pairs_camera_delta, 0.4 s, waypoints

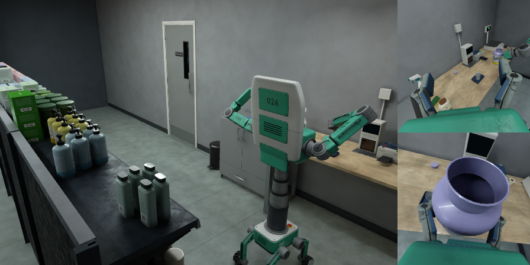R 1169 -5 2380, 69 27 67, 62 26 -74, 84. L 727 -378 2600, 99 15 -5, -9 27 -96, 116. Base. Camera 1109, -1 -94 -34

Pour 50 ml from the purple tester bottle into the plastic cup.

R: position x=+56 y=+74 z=-35 rotation rx=-0.1 ry=+0.5 rz=+0.2 grip=-10 | L: position x=+0 y=+0 z=+0 | base forward=+0 left=+0 turn_left=+0.0
